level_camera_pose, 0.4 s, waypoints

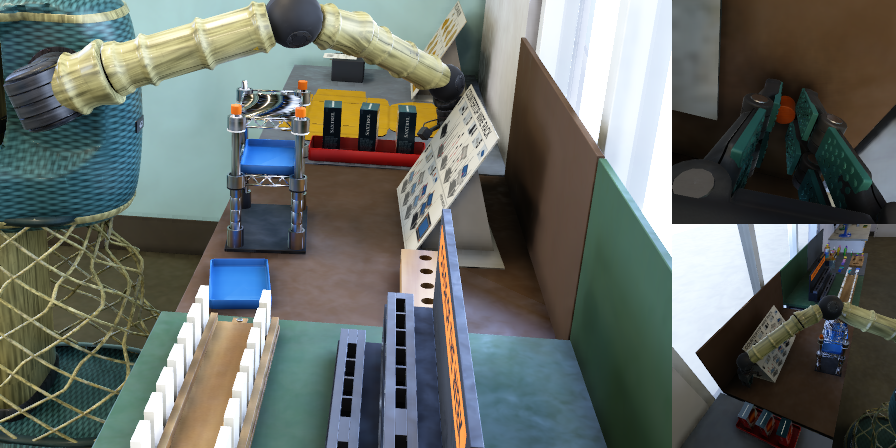R 332 726 2134, 22 97 0, 3 0 100, 16. Base. Camera 753, 2 38 93, 100 -5 0
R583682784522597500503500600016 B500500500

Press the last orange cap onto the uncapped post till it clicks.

R583680784522597500503500600000
